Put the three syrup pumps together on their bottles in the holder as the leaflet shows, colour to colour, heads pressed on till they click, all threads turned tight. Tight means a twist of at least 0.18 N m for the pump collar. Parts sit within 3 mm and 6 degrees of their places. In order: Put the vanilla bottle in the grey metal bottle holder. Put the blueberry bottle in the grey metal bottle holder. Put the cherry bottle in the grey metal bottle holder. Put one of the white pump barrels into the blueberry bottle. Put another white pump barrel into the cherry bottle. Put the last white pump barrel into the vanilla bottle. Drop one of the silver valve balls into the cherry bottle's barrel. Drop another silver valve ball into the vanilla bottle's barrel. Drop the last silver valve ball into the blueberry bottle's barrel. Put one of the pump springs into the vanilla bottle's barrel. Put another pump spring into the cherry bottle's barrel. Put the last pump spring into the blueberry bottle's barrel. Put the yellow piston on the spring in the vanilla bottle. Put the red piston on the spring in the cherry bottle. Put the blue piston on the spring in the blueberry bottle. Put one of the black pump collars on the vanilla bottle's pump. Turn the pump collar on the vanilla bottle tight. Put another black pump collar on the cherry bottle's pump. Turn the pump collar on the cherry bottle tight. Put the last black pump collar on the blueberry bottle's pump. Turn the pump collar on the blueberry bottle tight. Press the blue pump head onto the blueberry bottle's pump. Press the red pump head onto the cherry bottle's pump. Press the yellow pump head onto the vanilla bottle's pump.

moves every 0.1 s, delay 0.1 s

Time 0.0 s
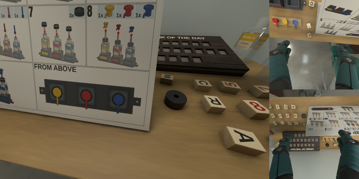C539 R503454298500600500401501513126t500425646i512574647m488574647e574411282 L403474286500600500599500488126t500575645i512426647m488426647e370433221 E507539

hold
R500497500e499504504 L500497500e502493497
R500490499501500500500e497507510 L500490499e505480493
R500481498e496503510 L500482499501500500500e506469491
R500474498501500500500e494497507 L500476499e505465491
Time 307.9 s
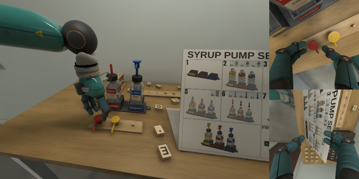C529 R597498299500600500506500600052t500465645i512534647m488534646e632456235 L469563311497600502581504442043t500530645i512470647m488471647e402489286 E507529

L500509500
L500504500
hold
hold
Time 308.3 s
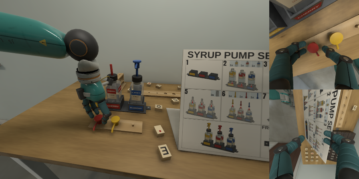C529 R597498299500600500506500600052t500465645i512534647m488534646e632456235 L469566311497600502581504442043t500530645i512470647m488471647e402491285 E507529

Lt500496500i500504500m500504500
Lt500495500i500505500m500505500
Li500505500m500505500
Lt500495500i500505500m500505500
Lt500495500i500505500m500505500
Li500505500m500505500
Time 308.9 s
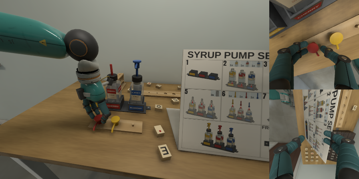C529 R597498299500600500506500600052t500465645i512534647m488534646e632456235 L469566311497600502581504442032t500525645i512476647m488476647e402491285 E507529

Lt500496500i500505500m500505500
Lt500501500i500505500m500500499
Lt500493498i500505498m500506498
Lt500479491i500515494m500516494
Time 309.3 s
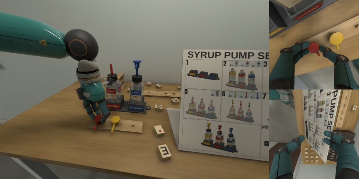C529 R597498299500600500506500600052t500465645i512534647m488534646e632456235 L469566312497600502581504442026t500523646i512480647m488479647e402491285 E507529

Lt500468484i500522490m500525490
Lt500475488i500518493m500520493
L500499500i500519493
L500494500t500476489m500520492
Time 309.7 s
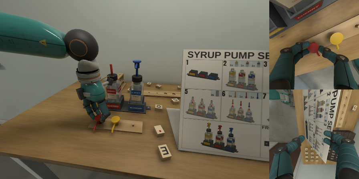C529 R597498299500600500506500600052t500465645i512534647m488534646e632456235 L469566311497600502581504442022t500520644i512481646m488480646e402491285 E507529

L500488500t500475489i500520492m500521492
L500478501
L500469502t500474487i500521491m500522491
L502460507t500473487i500522491m500523491
